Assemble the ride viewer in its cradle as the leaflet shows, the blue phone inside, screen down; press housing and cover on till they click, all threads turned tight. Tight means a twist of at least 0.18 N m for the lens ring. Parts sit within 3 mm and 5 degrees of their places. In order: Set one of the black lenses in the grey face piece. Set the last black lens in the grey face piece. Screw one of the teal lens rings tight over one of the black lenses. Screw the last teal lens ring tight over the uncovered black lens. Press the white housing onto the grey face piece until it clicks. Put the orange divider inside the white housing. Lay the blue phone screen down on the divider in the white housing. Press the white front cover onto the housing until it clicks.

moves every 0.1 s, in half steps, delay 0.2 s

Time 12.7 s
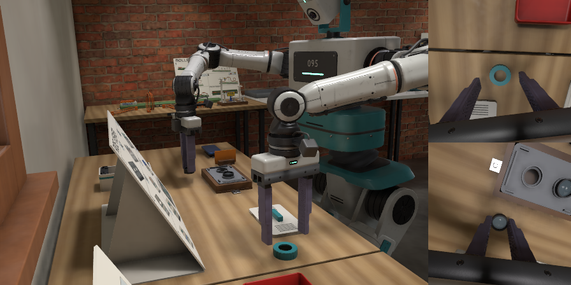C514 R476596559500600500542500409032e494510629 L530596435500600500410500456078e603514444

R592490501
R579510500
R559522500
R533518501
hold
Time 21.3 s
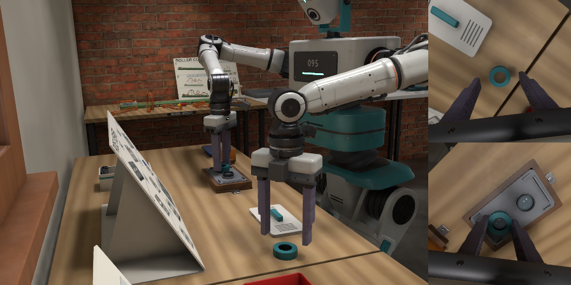C514 R502597558500600500439500421046e495503628 L530597435500600500582500443078e602512444

R500506500500606500500
R500506500500606500500
R500506500500606500500e503488494
R500506500500606500500
R500506500500606500500
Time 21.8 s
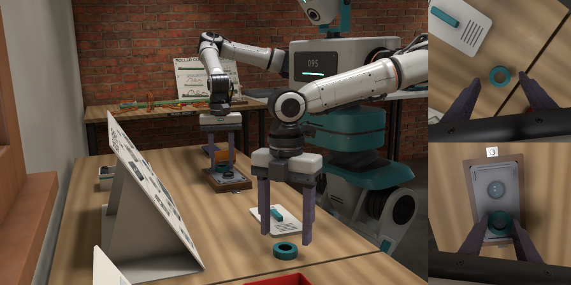C514 R502597558500600500400500509046e496501627 L530597435500600500582500443078e602512444

R500506500500606500500e506484492
R500506500500606500500
R500506500500606500500
R500506500500606500500
R500506500500606500500
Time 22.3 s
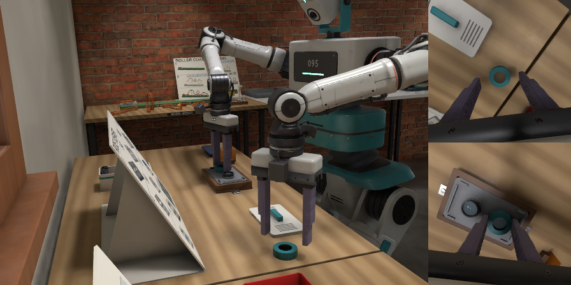C514 R502597558500600500453500588046e497496625 L530597435500600500582500443078e602512444

R500504500500606500500e507482490
R500504500500606500500
R500504500500606500500
R500504500500606500500
R500504500500600500500e511478486
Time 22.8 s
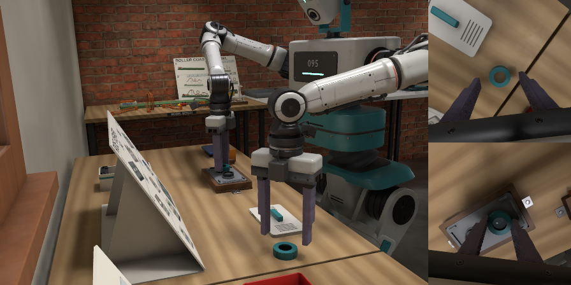C514 R502597558500600500549500587046e499492623 L530597435500600500582500443078e602512444

R500504500500574500500
R500504500500546500510
R500504500500522500506
hold
R500504500500502500500
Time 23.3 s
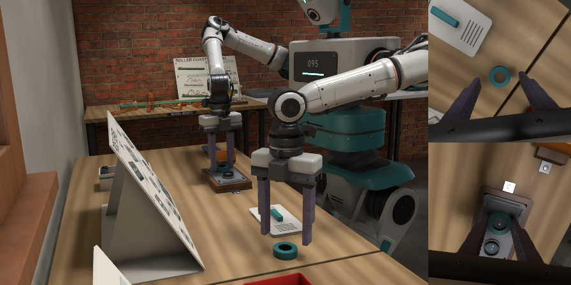C514 R502597558500600500593500537046e501488621 L530597435500600500582500443078e602513444

hold
hold
hold
hold
R500498500500484500500
R500498500500464500500
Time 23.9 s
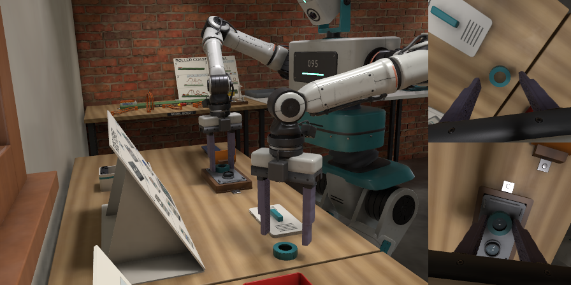C514 R502598558500600500593500536052e501488620 L529597435500600500582500443078e602512444

R500498500500436500500
R500500500500410500500
R500500500500398500500
R500500500500396500500
R499500499499396501500e494512508
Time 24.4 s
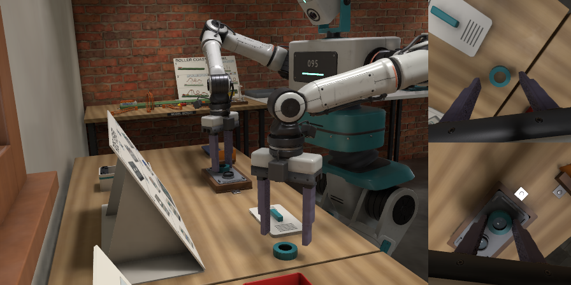C514 R502597558500600500551500586052e499492623 L529597435500600500582500443078e602512444

R500500500499396501500
R500500500500396500500
R500502500500396500500
R500502500500396500500
R500500500500396500500e497508503
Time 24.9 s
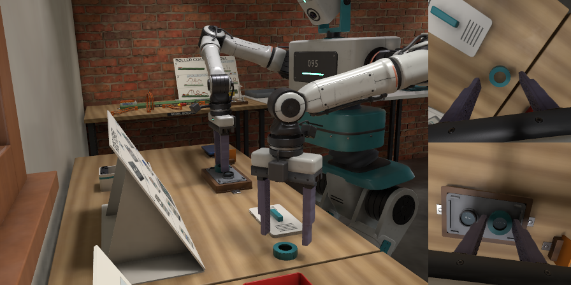C514 R502597558500600500465500594052e498495625 L530597435500600500582500443078e602512444

R500500500500396500500
R500498500500396500500
R500500500500396500500
R500502500500396500500
R500500500500396500500
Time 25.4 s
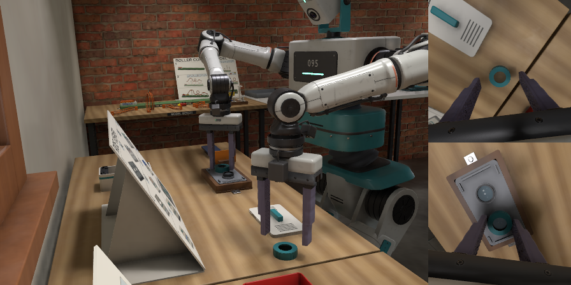C514 R502597558500600500402500522052e496499627 L529597435500600500582500443078e602512444

R500500500500396500500e499506501
R500500500500396500500
R500500500500396500500
R500500500500396500500
R500500500500396500500e499506501
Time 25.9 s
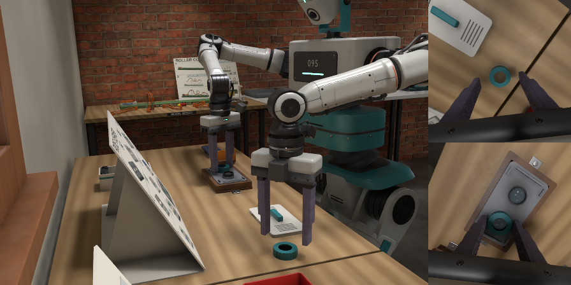C514 R502597558500600500428500430052e495502628 L530597435500600500582500443078e602512444

R500500500500396500500
R500500500500402500500
R500500500500428500500
R500500500500456500500
R500500500500480500500
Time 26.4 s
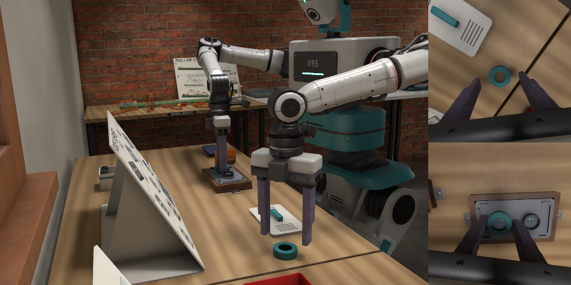C514 R502597558500600500515500401052e495505629 L529597435500600500582500443078e602512444

R500500500500494500500
hold
R500500500500500500490
hold
hold
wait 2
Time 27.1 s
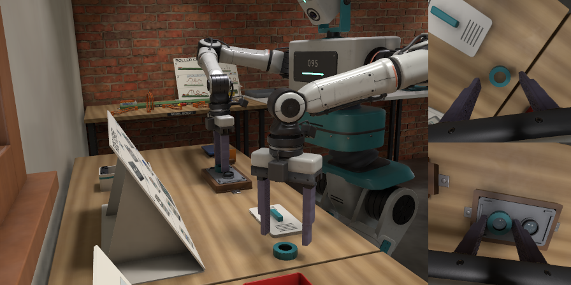C514 R502597558500600500529500404052e495506629 L529597435500600500582500443078e602512444

hold
R500500500500500500495
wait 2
R500502500500516500500 L499516499500500500488
R500504500500536500500 L499530499
R500504500500564500500e503488494 L499532499
R500504500500588500500 L499526499
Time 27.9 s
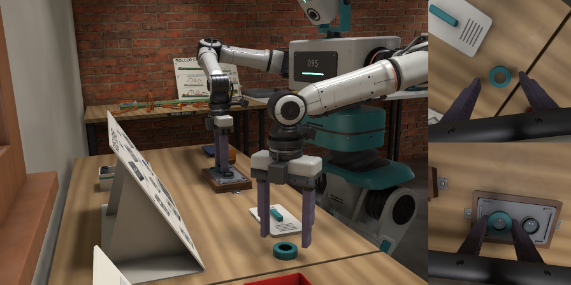C514 R502597558500600500520500402047e495506629 L529599435500600500582500443078e602513444

R500504500500598500500 L500516500
R500504500500600500500 L500508500500500500476
R500504500500600500500
R500504500500602500500e503488494
R500504500500602500500
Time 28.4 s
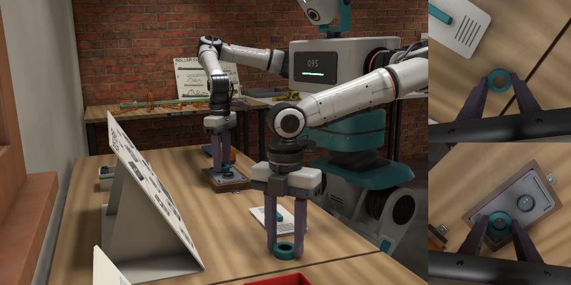C514 R502597558500600500440500420047e495504629 L529604435500600500582500443047e601515444

R500504500500600500500 L500502500500500500495
R500504500500600500500
R500504500500602500500e503488494
R500504500500602500500
R500502500500602500500
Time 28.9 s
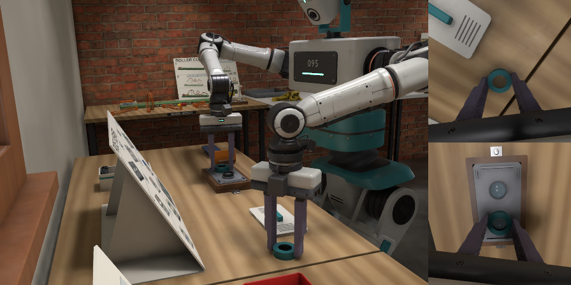C514 R502597558500600500400500502047e496501627 L529604435500600500582500443047e601515444

R500502500500600500500e504488496
R500502500500600500500
R500502500500600500500
R500502500500600500500e504484493
R500502500500600500500
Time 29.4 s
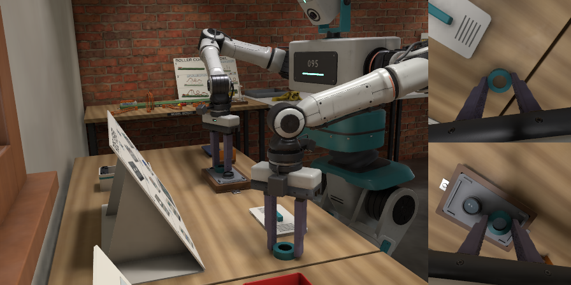C514 R501597558500600500445500583047e497498626 L529604435500600500582500443047e601515444

R500502500500600500500
R500502500500600500500
R500502500500600500500e508480491
R500502500500600500500
R500502500500596500500
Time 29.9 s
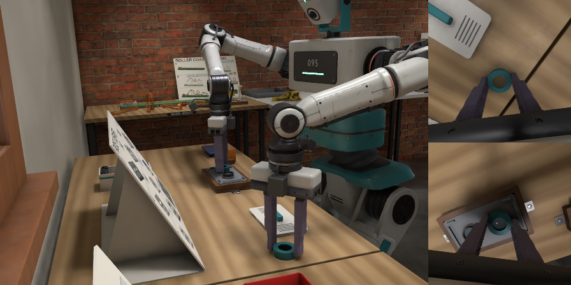C514 R501598558500600500545500589047e498493623 L529604435500600500582500443047e601515444

R500502500499572501500
R499502499499546501500
R499500499500524500500
hold
hold
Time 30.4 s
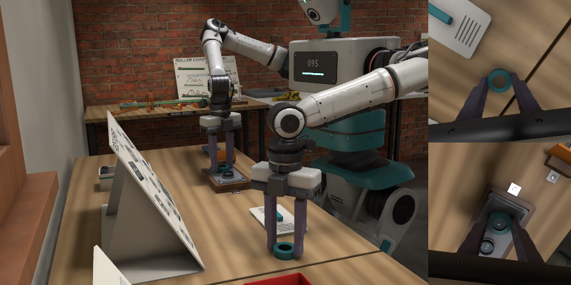C514 R502598558500600500585500553047e500490622 L529604435500600500582500443047e601515444

R499500499500502500510
R499500499500502500507
hold
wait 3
R501498501 L499498501
R501482501 L494474517500494500500
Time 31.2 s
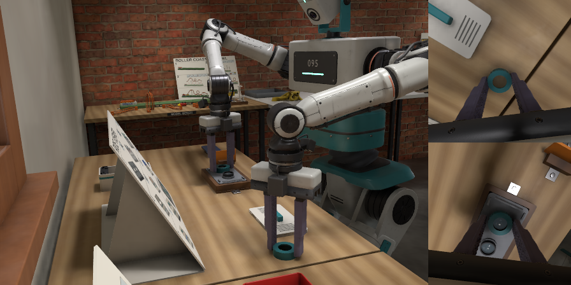C514 R501598558500600500586500551054e500490622 L529604435500600500582500443047e601515444

R497464500500498500540 L490448538500488500500
R475460500503486503540 L486444562500486500500e496470504
R450466499508474506540 L480456582500482500500e483470509
R436474499510468507540 L478470593501480499500e475474511
R429482497510466507540 L478476596501480499500
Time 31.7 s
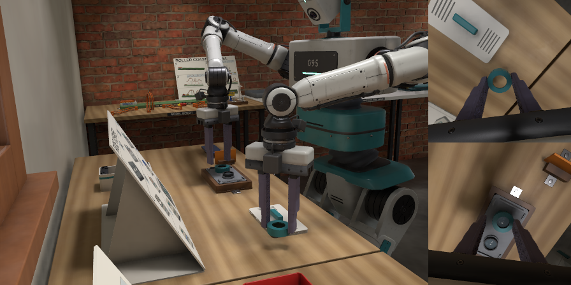C514 R498590558498600501582501557064e501487623 L527594446499600500587501450047e601511444

R426486497509464508534 L476478598500480500500
R425490496507464510500 L476482598500480500500
R424490497507466513500 L478484599501480499500
R424492497507466513500 L478484599503480500500
R424492495506466511500 L476488598501480501500e452478531
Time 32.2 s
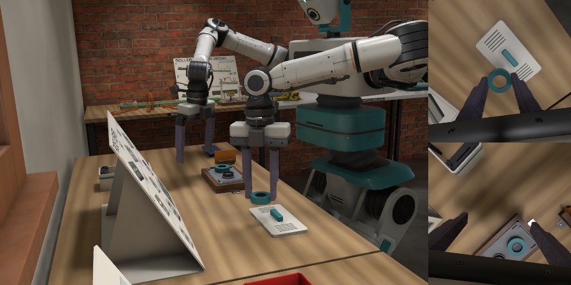C514 R476586558488599508556500583128e500490620 L520588475500600500595500470047e589504450

R424492495504466513500 L476490598500480500500e446480537
R424494495504464513500 L478492599500482500500e442488541
R424496495504464513500e490524501 L478494599501482501500e445490544
R424496492501466513500e489528506 L475496599501480501500e445490550
R422498493501466513500 L475498599501480499500e442494555
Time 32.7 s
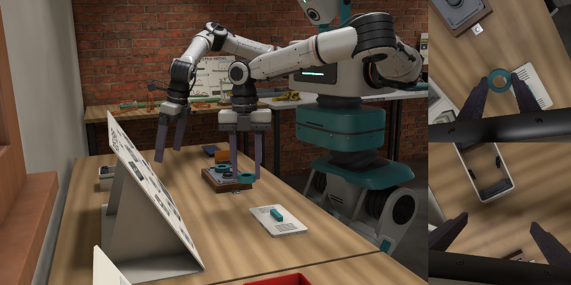C514 R455584557475596507526500597128e498495618 L515585503500600500599500488047e574500461

R422498493500466514500 L476502598501480499500e444496560
R424500492500466514500 L478506599501480501500
R425504493499464513500 L478510599501480501500
R428506490499466513500 L478518593501482501500
R438512492499470513500 L480530576500484500500
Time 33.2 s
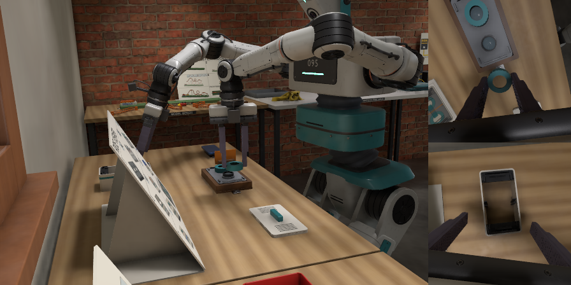C514 R435584555464593499496500600128e497500618 L509585528500600500600500505047e562499475

R453518493499474510500 L486536554500486500500
R475512497497486506500 L493524527501492501500
L497506508
hold
R500500500 L501500499
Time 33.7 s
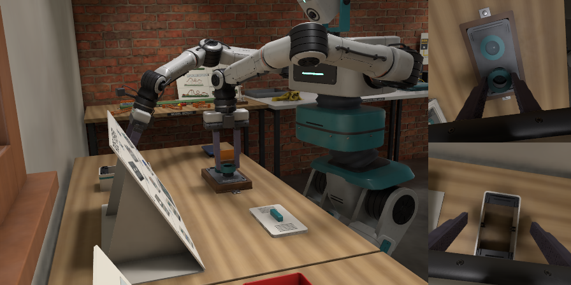C514 R423587554458590489475500597128e495507619 L505592543500600500598500517047e553503489

L500502500
L500510500
L501520501
L501522501
L499518501
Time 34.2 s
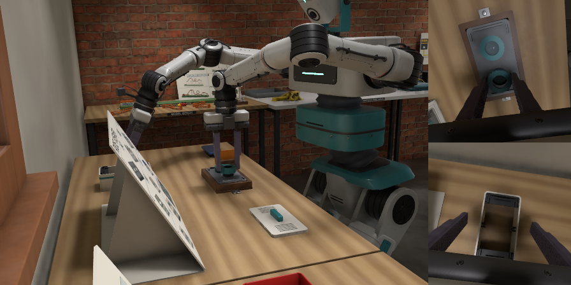C514 R423587554458590489475500597128e495507619 L506594543500600500599500517047e553503489

L500512500
L500508500500506500500
L501508499500542500500
L501508499500582500500
L501508499500600500500
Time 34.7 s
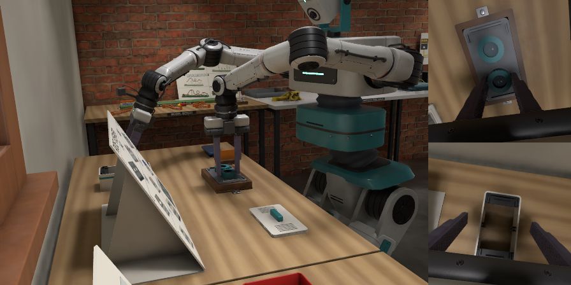C514 R423587554458590489475500597128e495507619 L506596544500600500599500511047e552505489

L500508500500604500500
L500508500500604500500
L500508500500604500500
L500508500500604500500
L500508500500604500500
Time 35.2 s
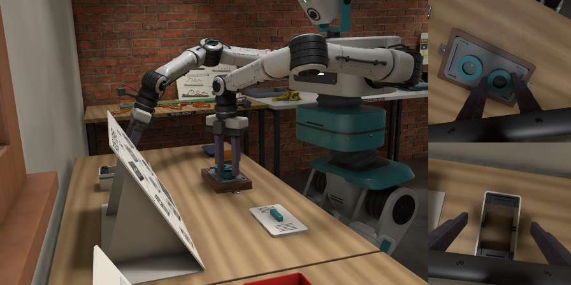C514 R423587554458590489475500597128e495507619 L506597543500600500568500427047e552509488

L500508500500604500500
L500508500500604500500
L500508500500604500500
L499508501500604500500
L499508501500604500500e500504500
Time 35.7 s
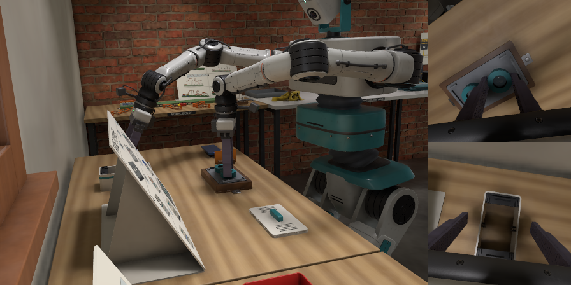C514 R423587554458590489475500597128e495507619 L506597543500600500477500403047e552512486

L500508500500604500500
L500508500500604500500
L500506500500604500500
L501506501500606500500
L501506501500604500500
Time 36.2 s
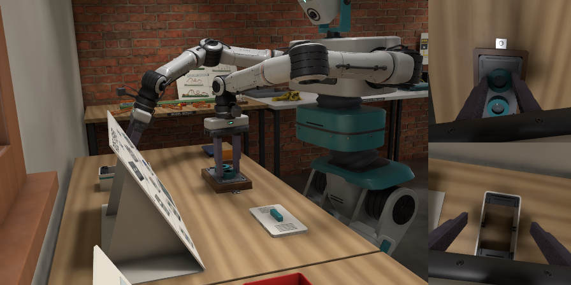C514 R423587554458590489475500597128e495507619 L506597543500600500404500473047e552514486

L501506501500604500500
L501506501500604500500
L501506501500604500500
L501506501500604500500
L501506501500604500500
